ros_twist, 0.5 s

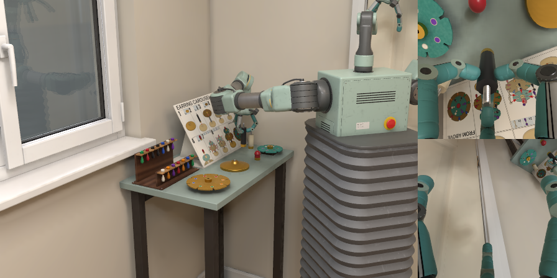R 206 -161 615, 42 0 -91, 65 70 30, 142, tips 0 -82 147, 71 41 147, -71 41 147. L 567 262 112, 0 0 -100, -76 65 0, 21, tips 0 18 131, 17 -9 131, -16 -9 131. Base. Camera -1546 959 729, 93 -24 -28, -25 -97 -2

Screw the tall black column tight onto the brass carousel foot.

right_twist: {linear: {x: -0.001, y: 0.003, z: 0.000}, angular: {x: 0.00, y: 0.00, z: 0.00}}
right_gripper: {position: 0.142}
right_thumb: {thumb_x: 0.000, thumb_y: 0.000, thumb_z: 0.000}
right_index: {index_x: 0.000, index_y: 0.000, index_z: 0.000}
right_middle: {middle_x: 0.000, middle_y: 0.000, middle_z: 0.000}
left_twist: {linear: {x: -0.203, y: 0.127, z: 0.019}, angular: {x: 0.01, y: 0.00, z: 0.86}}
left_gripper: {position: 0.006}
left_thumb: {thumb_x: 0.000, thumb_y: -0.004, thumb_z: -0.002}
left_index: {index_x: -0.002, index_y: 0.002, index_z: -0.002}
left_middle: {middle_x: 0.002, middle_y: 0.002, middle_z: -0.002}
cmd_vel: {linear: {x: 0.000, y: 0.000}, angular: {z: 0.000}}
